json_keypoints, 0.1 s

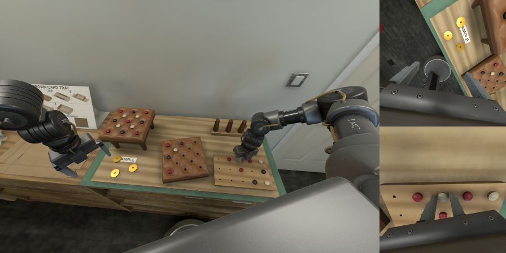R 392 -401 50, 0 0 -100, -15 -99 0, 32. L 440 271 284, 0 0 -100, 48 -88 0, 110. Base. Head -16 49. Camera 125 -21 746, 63 -18 -75, -27 -96 0
{"right": {"points": [391.8, -400.5, 169.6, 395.6, -375.3, 49.5, 387.7, -426.3, 49.6]}, "left": {"points": [440.3, 271.0, 403.8, 471.3, 213.7, 283.8, 408.9, 327.8, 283.7]}, "base": [0.0, 0.0, 0.000], "head": [-0.277, 0.850]}

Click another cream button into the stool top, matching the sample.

{"right": {"points": [391.6, -400.6, 170.3, 393.2, -391.0, 50.3, 390.2, -410.8, 50.4]}, "left": {"points": [440.5, 271.3, 403.6, 471.4, 214.0, 283.7, 409.0, 328.0, 283.6]}, "base": [0.1, 0.0, 0.000]}
